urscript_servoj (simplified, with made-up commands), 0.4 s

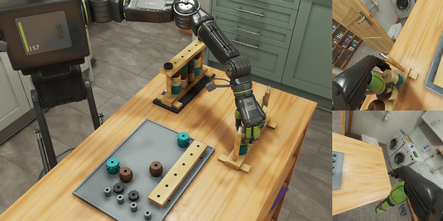R joints 91 33 -55 87 -121 100 -138, 580 -179 341, 0 0 -100, 100 0 0, 96, tips 15 -12 123, 21 106 124, 4 106 125, -13 107 122, -28 104 102. L joints 95 59 -111 55 105 -41 -6, 605 527 99, -2 1 -100, -100 -4 2, 34, tips 15 -20 124, 24 -70 126, 6 -69 125, -10 -43 56, -22 -42 51. Torso joints 454. Base. Camera 1302 27 938, -71 24 -66, 34 94 -2
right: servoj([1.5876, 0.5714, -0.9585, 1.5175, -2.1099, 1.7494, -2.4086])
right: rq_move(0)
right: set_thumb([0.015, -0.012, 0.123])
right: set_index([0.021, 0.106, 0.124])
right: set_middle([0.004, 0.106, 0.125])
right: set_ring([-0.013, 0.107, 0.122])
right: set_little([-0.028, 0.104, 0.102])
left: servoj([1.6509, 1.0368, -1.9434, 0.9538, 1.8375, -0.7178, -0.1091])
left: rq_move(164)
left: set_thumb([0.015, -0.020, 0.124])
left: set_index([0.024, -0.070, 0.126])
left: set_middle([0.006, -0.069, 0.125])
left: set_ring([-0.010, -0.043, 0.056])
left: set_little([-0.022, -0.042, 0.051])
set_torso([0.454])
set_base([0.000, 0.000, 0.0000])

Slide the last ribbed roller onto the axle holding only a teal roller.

left: servoj([1.6347, 1.0348, -1.9394, 0.9508, 1.8386, -0.7044, -0.1118])
left: rq_move(203)
left: set_thumb([0.016, -0.034, 0.121])
left: set_index([0.023, -0.061, 0.124])
left: set_middle([0.006, -0.063, 0.124])
left: set_little([-0.021, -0.041, 0.052])
set_base([0.000, 0.000, 0.0001])
